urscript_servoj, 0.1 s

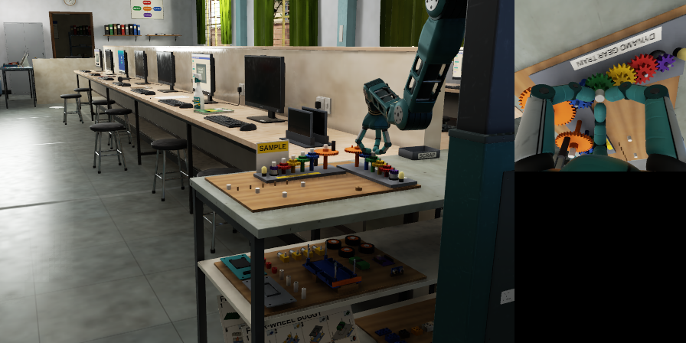R joints 11 21 87 -22 -75 -143, 541 -127 860, 2 3 -100, -67 74 1, 18, tips 0 -17 135, 15 9 135, -14 8 135. Torso joints 714. Base. Camera -960 968 1241, 89 -38 -24, -40 -92 0
servoj([0.1973, 0.3737, 1.5116, -0.3761, -1.3048, -2.5008])
rq_move(225)
set_thumb([0.000, -0.017, 0.135])
set_index([0.015, 0.009, 0.135])
set_middle([-0.014, 0.008, 0.135])
set_torso([0.714])
set_base([0.000, 0.000, 0.0000])

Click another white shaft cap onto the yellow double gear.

servoj([0.1589, 0.3673, 1.5797, -0.3730, -1.3634, -2.5210])
rq_move(218)
set_thumb([0.000, -0.019, 0.136])
set_index([0.017, 0.010, 0.136])
set_middle([-0.016, 0.009, 0.136])
